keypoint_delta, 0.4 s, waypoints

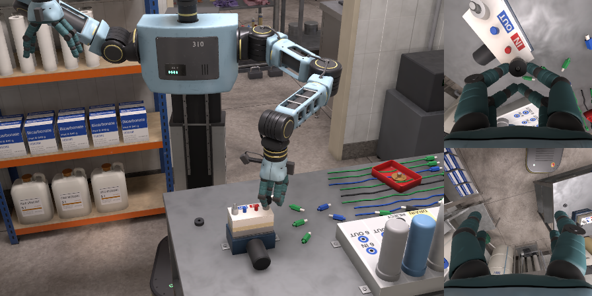R -458 418 1253, 0 100 0, 100 0 -4, 112, tips 19 -66 131, 19 66 131, -19 66 131, -19 -66 131. L 120 764 1042, 0 100 0, 36 0 93, 21, tips 20 18 130, 19 -19 131, -19 -6 127, -19 5 127. Base. Camera 908, -1 50 87, 100 2 0

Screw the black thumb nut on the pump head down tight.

R500500500500500500500500500r500500500 L501500500505500515492500484t499510501i500493500m500485503r500516503 B500500500
